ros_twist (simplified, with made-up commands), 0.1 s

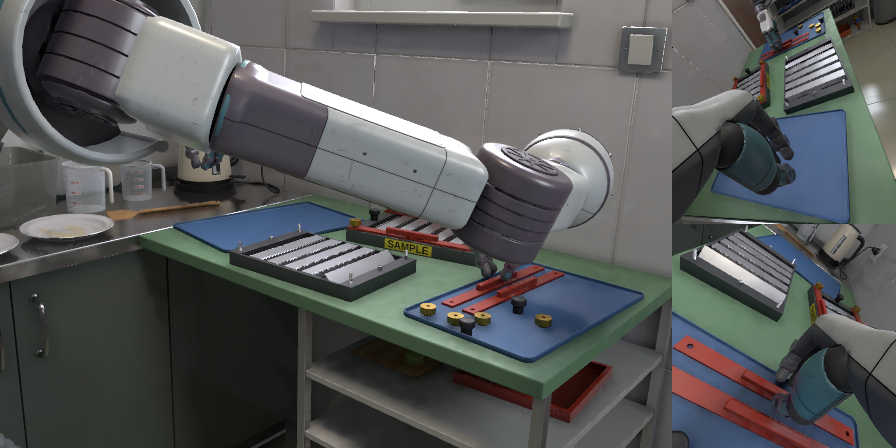R 811 -269 39, 0 1 -100, 2 100 1, 18, tips 21 39 153, 30 76 154, 6 79 154. L 626 421 164, 0 -1 -100, -42 91 0, 7, tips 21 -45 153, 30 -72 154, 6 -72 154. Base. Camera -315 -945 477, 69 67 -27, 71 -71 2

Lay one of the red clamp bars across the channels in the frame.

right_twist: {linear: {x: 0.002, y: 0.001, z: -0.028}, angular: {x: 0.00, y: 0.00, z: 0.00}}
right_gripper: {position: 0.020}
right_thumb: {thumb_x: 0.000, thumb_y: 0.000, thumb_z: 0.000}
right_index: {index_x: 0.000, index_y: 0.000, index_z: 0.000}
right_middle: {middle_x: 0.000, middle_y: 0.000, middle_z: 0.000}
left_twist: {linear: {x: 0.000, y: 0.000, z: 0.000}, angular: {x: 0.00, y: 0.00, z: 0.00}}
left_gripper: {position: 0.006}
left_thumb: {thumb_x: 0.000, thumb_y: 0.000, thumb_z: 0.000}
left_index: {index_x: 0.000, index_y: 0.000, index_z: 0.000}
left_middle: {middle_x: 0.000, middle_y: 0.000, middle_z: 0.000}
cmd_vel: {linear: {x: 0.000, y: 0.000}, angular: {z: 0.00}}
